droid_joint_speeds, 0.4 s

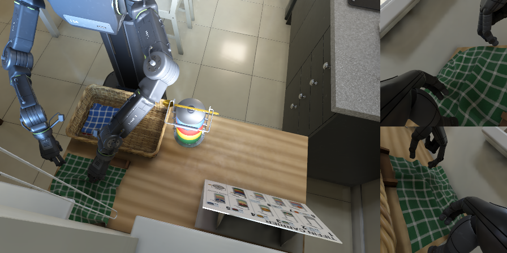R joints 50 12 -55 73 36 -59 15, 623 7 55, 4 3 -100, 84 53 5, 45, tips 12 10 104, 20 68 105, 5 68 106, -8 34 55, -18 33 50. L joints 92 35 -123 75 74 -21 35, 656 187 69, 7 -2 -100, -92 39 -7, 38, tips 12 -14 104, 20 -65 106, 5 -65 106, -8 -34 55, -18 -33 50. Torso joints 661. Base. Camera 837 546 1069, -42 -5 -91, -22 97 4

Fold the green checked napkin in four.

[0.01, -0.07, -0.01, -0.07, -0.04, 0.02, 0.02, 0.44, 0.000, 0.000, 0.000, 0.000, 0.000, 0.000, 0.000, 0.000, 0.000, 0.000, 0.000, 0.000, 0.000, 0.000, 0.000, 0.00, 0.07, 0.03, -0.01, 0.26, -0.01, -0.34, 0.46, 0.000, 0.009, 0.000, 0.000, -0.006, 0.000, 0.000, -0.009, 0.000, 0.000, 0.000, 0.000, 0.000, 0.000, 0.000, 0.000, 0.000, 0.000, 0.000]
